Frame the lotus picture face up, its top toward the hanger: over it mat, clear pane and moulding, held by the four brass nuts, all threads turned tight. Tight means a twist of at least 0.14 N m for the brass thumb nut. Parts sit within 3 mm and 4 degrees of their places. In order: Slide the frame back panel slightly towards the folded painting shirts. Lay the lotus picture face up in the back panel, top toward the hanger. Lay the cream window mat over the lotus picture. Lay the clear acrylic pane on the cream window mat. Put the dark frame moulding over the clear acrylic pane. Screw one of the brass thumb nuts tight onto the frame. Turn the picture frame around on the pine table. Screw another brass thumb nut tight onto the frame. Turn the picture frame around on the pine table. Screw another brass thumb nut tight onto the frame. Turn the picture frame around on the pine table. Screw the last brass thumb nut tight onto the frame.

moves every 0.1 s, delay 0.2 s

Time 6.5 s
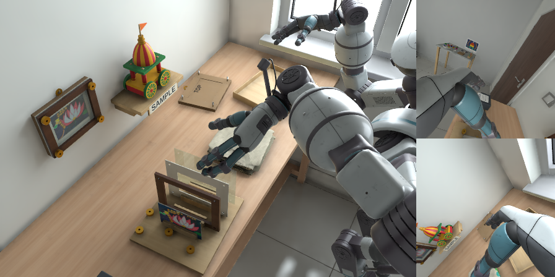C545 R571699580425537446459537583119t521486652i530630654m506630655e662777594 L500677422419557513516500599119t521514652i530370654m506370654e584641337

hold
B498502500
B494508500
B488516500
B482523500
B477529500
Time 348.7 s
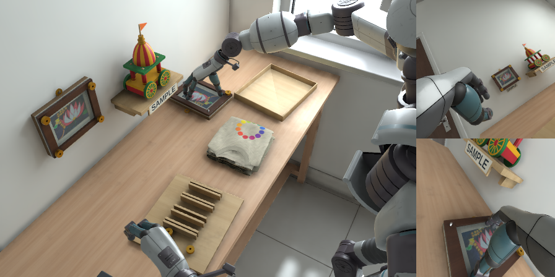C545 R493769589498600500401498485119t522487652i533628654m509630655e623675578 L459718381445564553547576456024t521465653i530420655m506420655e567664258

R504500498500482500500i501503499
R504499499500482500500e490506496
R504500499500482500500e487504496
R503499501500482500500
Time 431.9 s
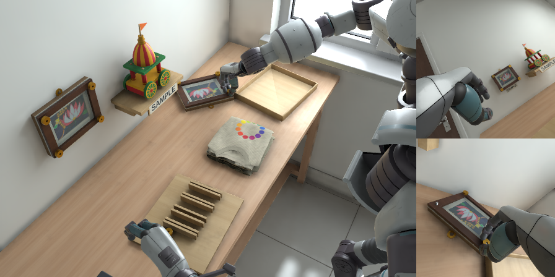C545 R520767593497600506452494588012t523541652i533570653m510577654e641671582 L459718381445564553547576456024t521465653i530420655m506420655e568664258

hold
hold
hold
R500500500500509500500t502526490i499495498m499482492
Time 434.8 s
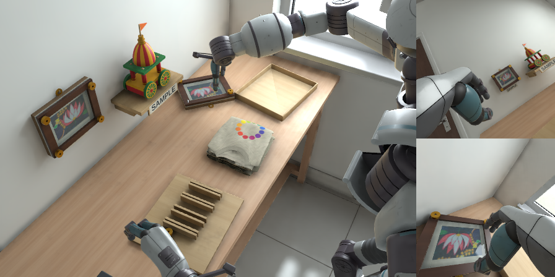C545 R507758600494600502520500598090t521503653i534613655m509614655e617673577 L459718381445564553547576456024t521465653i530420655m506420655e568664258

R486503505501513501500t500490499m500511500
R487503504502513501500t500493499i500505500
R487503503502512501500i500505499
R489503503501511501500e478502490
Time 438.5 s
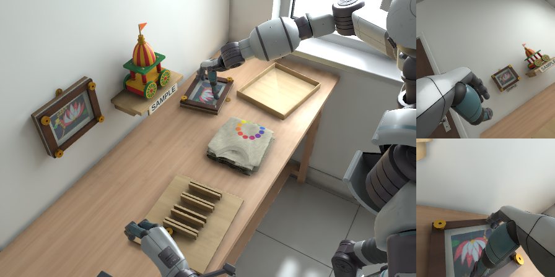C545 R498769602491600499449497586119t523487651i534634652m509630655e624674579 L459718381445564553547576456024t521465653i530420655m506420655e568664258

R494501494500482498500t500503501i500496502e500495501
R494501495501482498500t497504501i500495502m501501500e498495501
R493501495501482498500t498503500m501502499e497495500
R493502496501482498500t501501500i499494502e495494500
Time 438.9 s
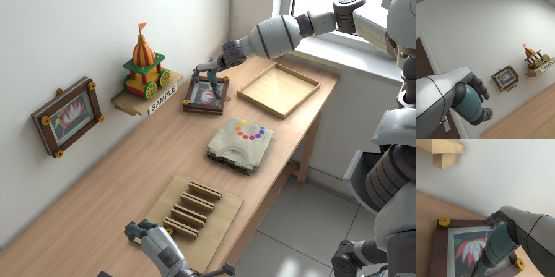C545 R495769599494600498428497569119t521489651i534634652m509629655e625672579 L459718381445564553547577456024t521465653i530420655m506420655e567664258

R493502496501482498500t502500500m501503499e493493499
R494503498500482498500t499499500i499495502m501504500e492494499
R493503499500482498500t496499499i499494502e491494498
R493503501500482498500e489496498
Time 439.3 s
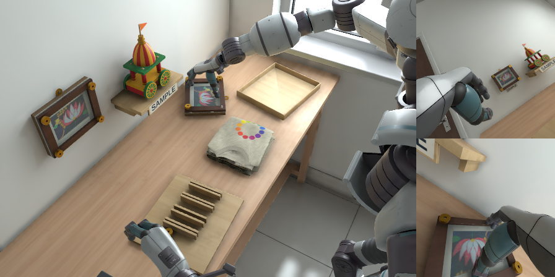C545 R493769597496600501413496548117t523493652i534632653m509628654e623670579 L459718381445564553547576456024t521465653i530420655m506420655e568664258

R493503502500482498500t500498499m501504499e489499498
R493504504500482498500t498499500m501505499e489504497
R493503504499482498500t499499500m501506499
R493503504499482498500t502498500
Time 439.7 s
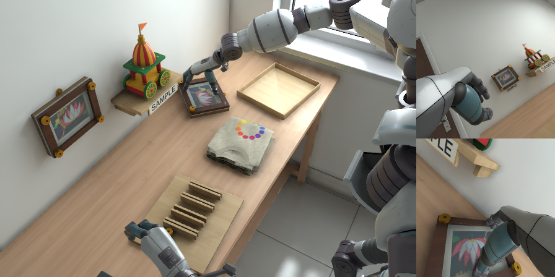C545 R490768597497600501403496524115t521493652i534629654m509628655e620668579 L459718381445564553547577456024t521465653i530420655m506420655e567664258

R493504504499483498500t498499499m501507499
R494504504499485499500t498498499
R496504502500489499500t501498499i500499500
R496504501500492498500t497498499m500507499
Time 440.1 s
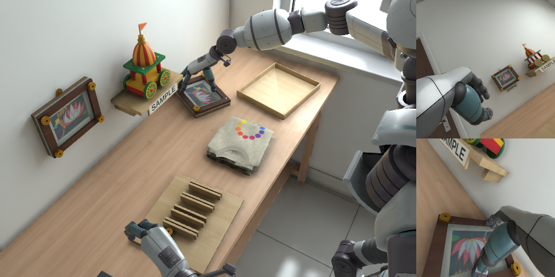C545 R487768599497600500400497500114t523494652i533628654m509629655e616674577 L459718381445564553547577456024t521465653i530420655m506420655e568664258

Rt502498500i500501500m500508499
Rt496499500
R503504498500506498500i500503499m500509499
R505504497500510498500t499498500i500503499e505485505
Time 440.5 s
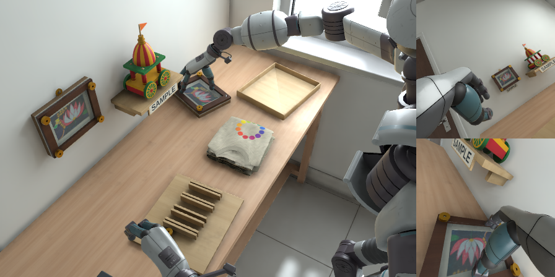C545 R485768600496600500401496488113t522493652i534626655m509628655e614678575 L459718381445564553547577456024t521465653i530420655m506420655e568664258

R504504498500508498500t497498499
Rt498499499i499502499
Rt499499499
R500503500m500500499
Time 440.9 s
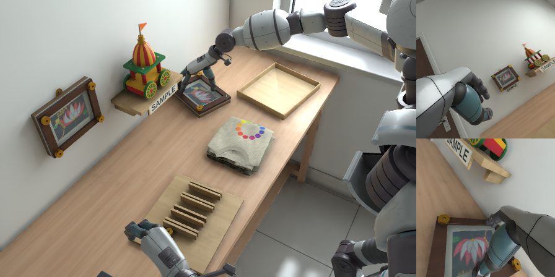C545 R486768599496600500400496497119t520493652i534630654m509635654e616674577 L459718381445564553547577456024t521465653i530420655m506420655e568664258

Rt500499500
Rt501498501m501499500
Rt502496501m500497501
Rt502495500i499502499m500496501
Rt502495499m500496501
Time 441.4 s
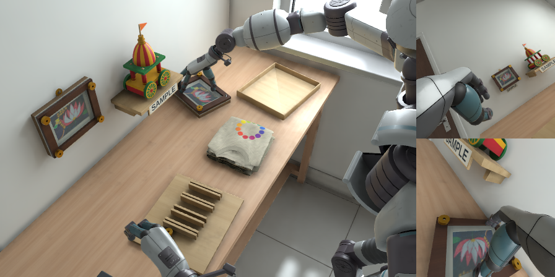C545 R486768599496600500400496497119t519493652i534629654m509635653e616674577 L459718381445564553547577456024t521465653i530420655m506420655e568664258

Rt501495498
Rm500499500
Ri500503499
hold
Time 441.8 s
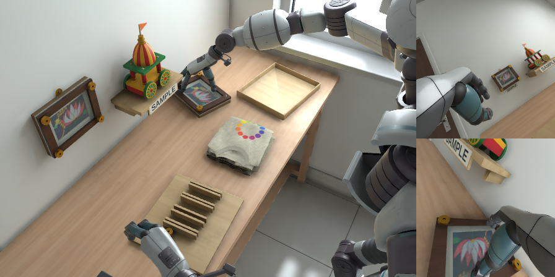C545 R486768599496600500400496497119t522490652i533628654m509631655e616674577 L459718381445564553547577456024t521465653i530420655m506420655e568664258

Rt499498499i500504498
Rt499500500
Rt499502500
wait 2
Rt500496500
Ri501504498
Rt500496500
Rt499495499
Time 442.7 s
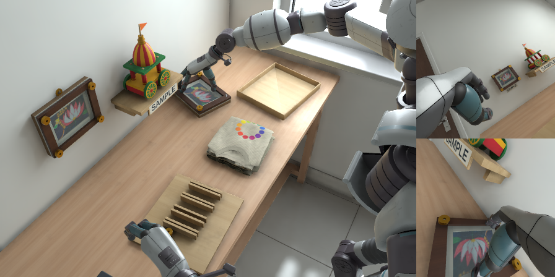C545 R487768599497600500400497497119t522491652i533629654m509630654e616674577 L459718381445564553547577456024t521465653i530420655m506420655e568664258

Ri501506497
Rt498494498
Ri501507497
Rt498493497i501507496
Rt498493497i501508496
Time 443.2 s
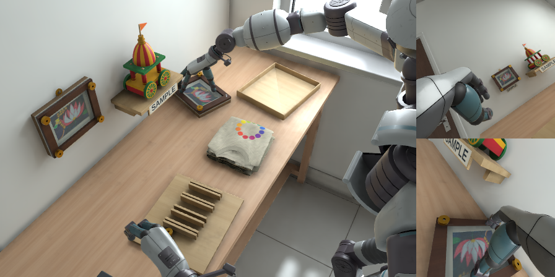C545 R486768599496600500400496498119t522490653i534629654m509630654e616674577 L459718381445564553547577456024t521465653i530420655m506420655e568664258

Rt498493497
hold
Rt499496498i500506497
Rt499497499
Rt500499500
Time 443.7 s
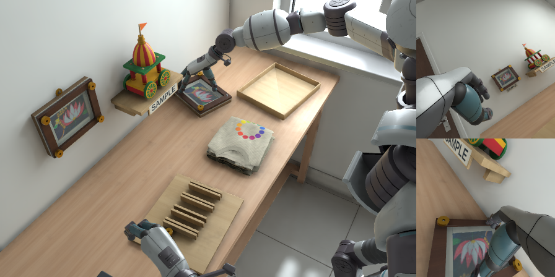C545 R486769599497600500400497498119t521487651i534633653m509630654e616674577 L459718381445564553547577456024t521465653i530420655m506420655e568664258

Rt500500501
Rt500502500
Rt500503500i500504497
Rt500502501
Rt500499501
Ri500503498
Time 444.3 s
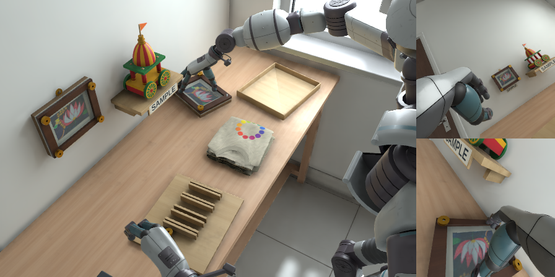C545 R487769599497600500400497497119t521490651i534634652m509630654e616674577 L459718381445564553547577456024t521465653i530420655m506420655e568664258

Rt500497500
R500501500t500504501i500499500m500498500
R502496499t500508501i500493502m500495500
R503488497t500511501i500490502m500492500
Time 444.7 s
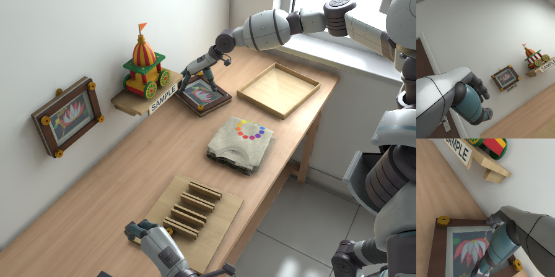C545 R487769599497600500400497497119t522488653i534633652m509630654e616674577 L459718381445564553547577456024t521465653i530420655m506420655e568664258

R508479490500501499500t500511500i500489501m500490500
R513474481i500493499m500489500
R519477470500502499500m500489500
R524486461i500496498m500489500e525477507
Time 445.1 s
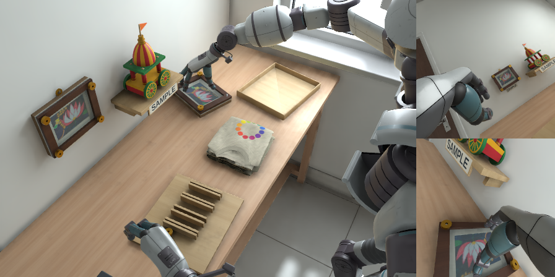C545 R489763596497600501400497498100t522499653i533618657m509621654e619670578 L459718382445564553547577456024t521465653i530420655m506420655e568664258

R526493455499502499500t500500497i500494499m500489500e524480506
R525496453499503499500t500504499i500491500m500489500
R522499450499503498500t500508500i501490500m500489500
R516497450499502499500t500510500i500489500m500489500
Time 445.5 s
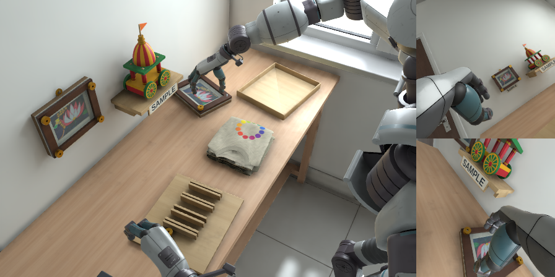C545 R499757579498600501400498501085t522503653i533611654m509607654e630660582 L459718381445564553547577456024t521465653i530420655m506420655e567664258

R510497448499502499500t500511500i500489500m500489500
R505499447499503499500t500511500i500489500m500488500e496504499
R498498446500503499500t500511500i500489500m500495500e487505498
R492499447500503499500t500510500i500489500m500495500e480508497
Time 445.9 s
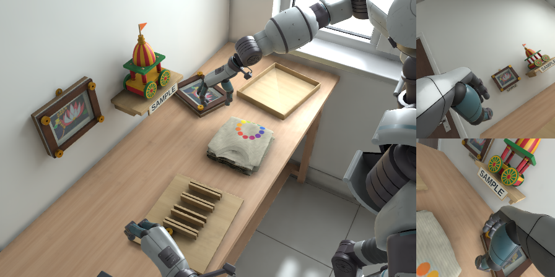C545 R505756558499600500400499505060t522515653i533598654m509593654e636660583 L459718381445564553547577456024t521465653i530420655m506420655e567664258

R488500447t500510500i500495500e474510495
R485500448500502500500t500503500i501500500m501500500e470509494
R483499448500503500500t500508499i500495499m500494499e466510492
R483501449500503500500t499499500i500499500m500499500e463512490
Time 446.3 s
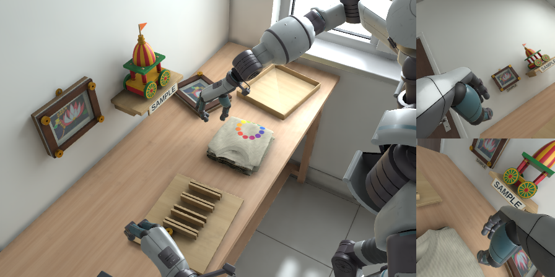C545 R502755535500600500400500509040t522527653i533587654m509586654e628663581 L459718381445564553547577456024t521465653i530420655m506420655e567664258

R481499449500503500500t499502500i500498500e462511488
R482500449500503500500t500506499i499498500m500498499e461511486
R482500449500502500500t500500501i500500501m500501500e460511483
R482500449500502500500t500501500i500499500m500499500e459511481
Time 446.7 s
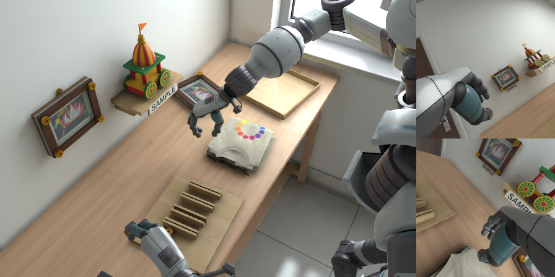C545 R495755514500600500401500514036t521529653i534585654m509585654e613668577 L459718381445564553547577456024t521465653i530420655m506420655e568664258

R481499449500502500500t500498501i500502500m500502501e458511479
R482500449500503500500i500501500e458512476
R482500449500503500500e458511474
R482500449500503501500e459509472
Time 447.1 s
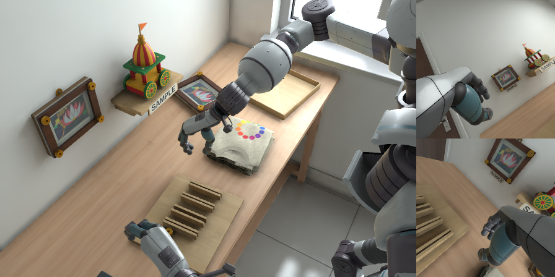C545 R487755492501600500402501517034t521531653i533585654m509585654e595673569 L459718381445565553547576456024t521465653i530420655m506420655e567664258

R482501449e460510469
R482499450500502500500e461509467
R482500450500503500500e461509464
R482500449501503500500e462509462
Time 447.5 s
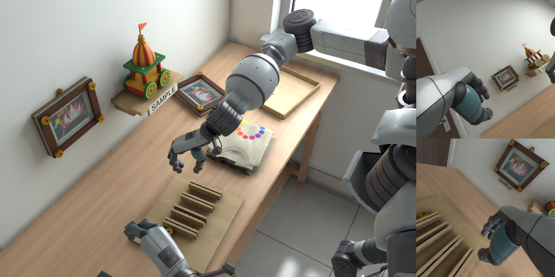C545 R480755470500600500402500521035t521530653i533586655m509585655e578677556 L459718381445564553547577456024t521465653i530420655m506420655e567664258

R481499449501503501500e464508460
R482499449e466508459
R482500449500502501500e469507458
R482501450500503500500e471507456
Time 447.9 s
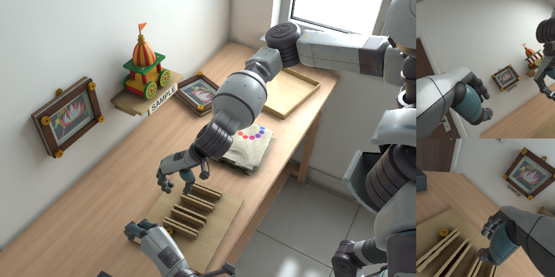C545 R472755448500600500403500525035t521530653i533586655m509585655e562680540 L459718381445564553547576456024t521465653i530420655m506420655e567664258

R484504455e475508458
R487510462500502501500e481510463
R491512474e489509474
R495511486
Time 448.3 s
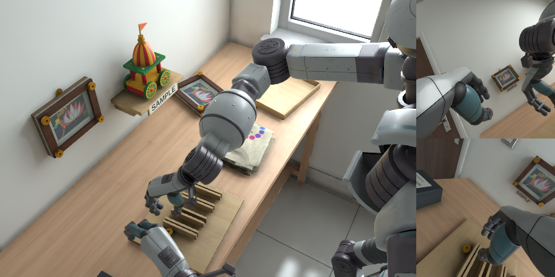C545 R466756428501600500404501529035t521530653i534586655m509585655e550684522 L459718381445565553547576456024t521465653i530420655m506420655e568664258

R499508495
hold
R499500501500500500500
hold
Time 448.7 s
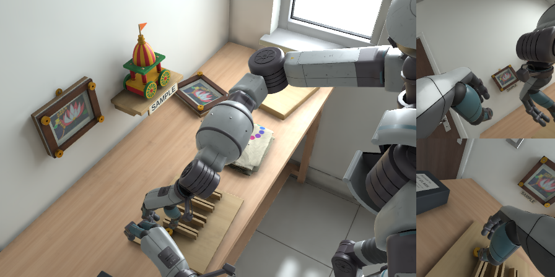C545 R464760423500600500404500530035t521530653i534586655m509585655e547687514 L459718381445564553547576456024t521465653i530420655m506420655e567664258

hold
hold
R502503499
R505507499
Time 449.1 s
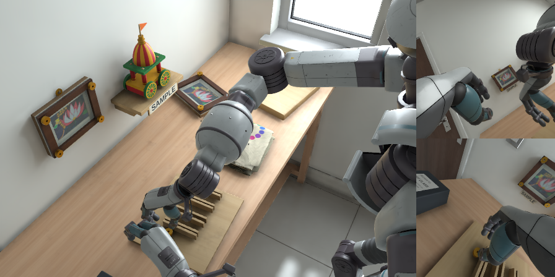C545 R463760423500600500404500530035t521530653i534586655m509585655e547687514 L459718381445564553547577456024t521465653i530420655m506420655e567664258

R506512498
R506515498
R504517498
R502516500e501506498
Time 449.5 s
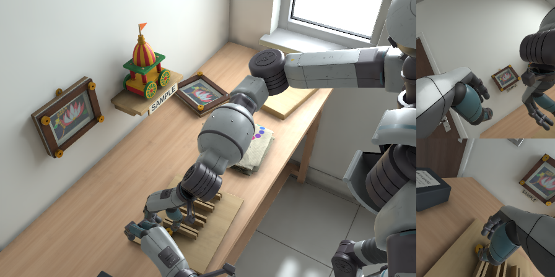C545 R465764422500600500404500529035t521530653i534586655m509585655e548689514 L459718381445564553547576456024t521465653i530420655m506420655e567664258

R500513500
R500511500
R500509499
R500506500
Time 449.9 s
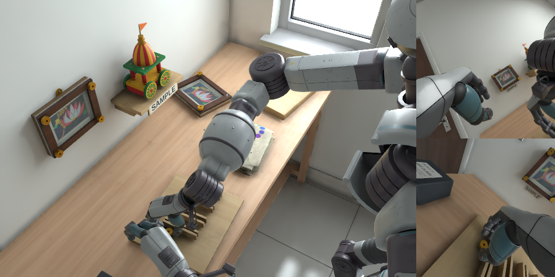C545 R466770422500600500404500530035t521530653i534586655m509585655e548692513 L459718381445564553547576456024t521465653i530420655m506420655e567664258

R500503500
hold
hold
R500501501t500504500i500496500m500496500
R501499501t500508500i500492500m500493500
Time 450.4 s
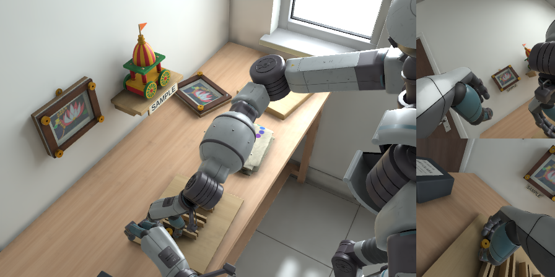C545 R466772422500600500404500529035t521531653i534586655m509585655e549693512 L459718381445564553547577456024t521465653i530420655m506420655e567664258

Rt500511500i500489500m500490500
Rt500505500i500494500m500495500
Ri500495500m500495500
Rt500503499i500499499m500499499
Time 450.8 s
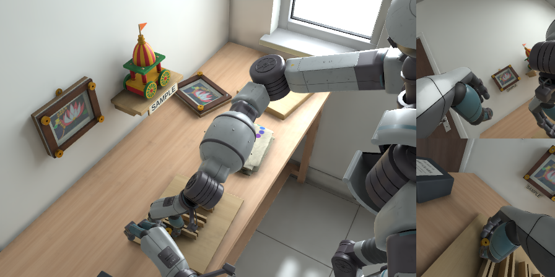C545 R466772422500600500404500530019t522538654i534577655m509578655e549693513 L459718381445564553547576456024t521465653i530420655m506420655e567664258

Rt500507497i500498498m500497498
Rt501511497i499497499m500497498
Ri499497499m500496498
R500498500t500507498
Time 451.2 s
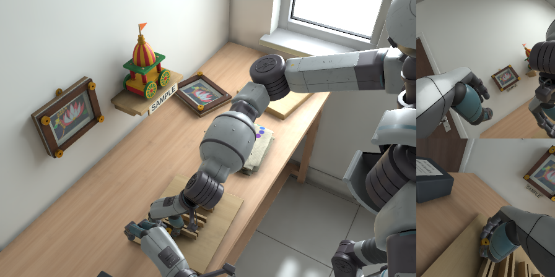C545 R466772422500600500404500530017t522539653i534575654m509578654e549693513 L459718381445564553547577456024t521465653i530420655m506420655e568664258

R500492501t500505499
R501483502e498489505
R502472506500498500500e499482512
R505464513500496500500e503477522
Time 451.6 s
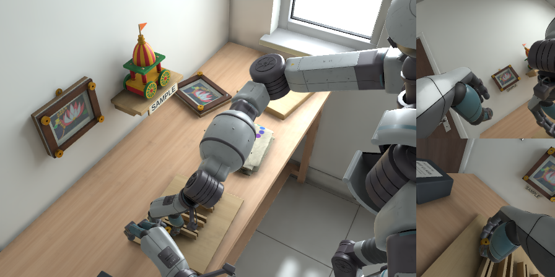C545 R466769422500600500404500530016t522539653i533575654m509577654e549693513 L459718381445564553547577456024t521465653i530420655m506420655e568664258

R509466526500492500500t500507498e512476535
R512474538500488499500e521477546
R515485547500485499500t500508498m499495499e530481552
R517494552499483499500t500509497i500496499m499495498e536483554
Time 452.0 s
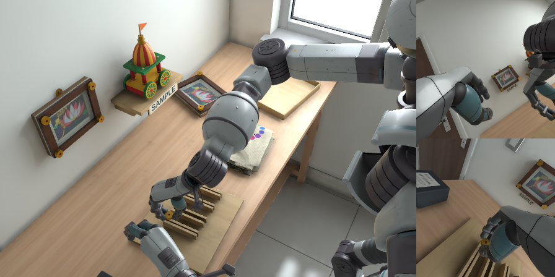C545 R469756430499600501402499521017t522539653i533575654m509577654e550684522 L459718381445564553547577456024t521465653i530420655m506420655e568664258

R518498554499482499500t500510497m500494498e541483553
R518498554499482499500e542483549
R517498553499483500500m500494498e543481544
R518499554500483499500e543479540
